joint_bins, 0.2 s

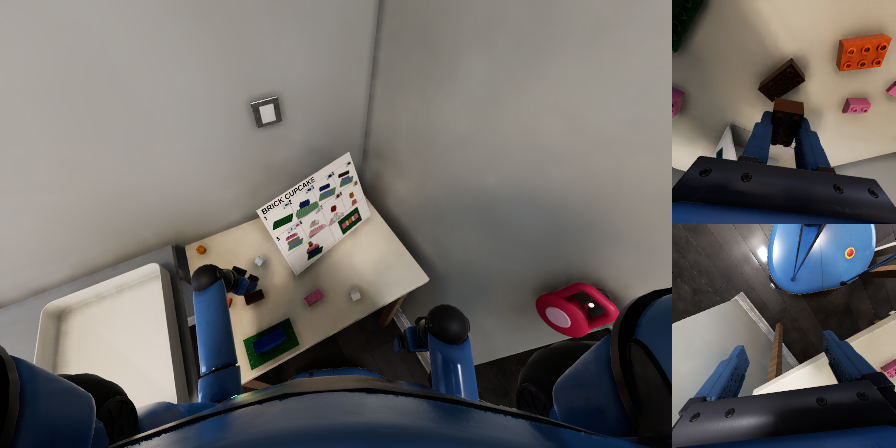R joints 4 -35 142 0 -107 -4, 216 -224 169, 0 0 -100, 0 100 0, 94. L joints 17 -7 104 14 -83 -44, 451 272 85, 31 -15 -94, 45 89 1, 31. Torso joints 729. Base. Camera 103 -4 904, 58 -3 -82, -6 -100 0

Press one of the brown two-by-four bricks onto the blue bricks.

128 128 128 128 128 128 255 124 106 150 136 120 98 1 128 128 128 128
